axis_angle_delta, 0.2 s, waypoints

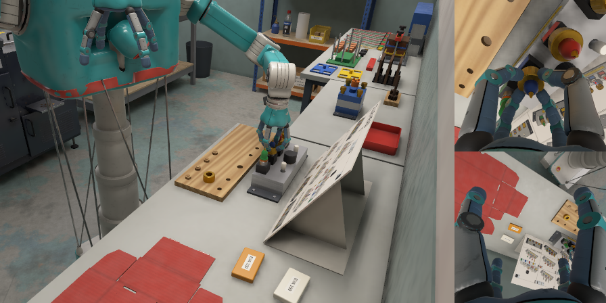R 416 -199 1242, 0 0 -100, 0 100 0, 126, tips 0 -73 123, 72 0 123, 0 72 123, -72 0 123. L 475 244 908, 1 0 -100, -17 98 0, 27, tips 0 22 123, 20 0 123, 0 -19 123, -21 0 122. Base. Camera 1009 -571 1434, -57 65 -50, 73 68 6

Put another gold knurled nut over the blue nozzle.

right position: 0.1 0.0 0.0
left position: -0.1 0.0 0.0; rotation: 0.00 0.01 -1.00 7.2; gripper: 1.2; thumb: 0.0 -1.5 -0.7; index: -2.2 0.0 -1.2; middle: -0.1 2.2 -1.2; ring: 1.9 0.0 -0.9
base: 0.1 0.0 0.0
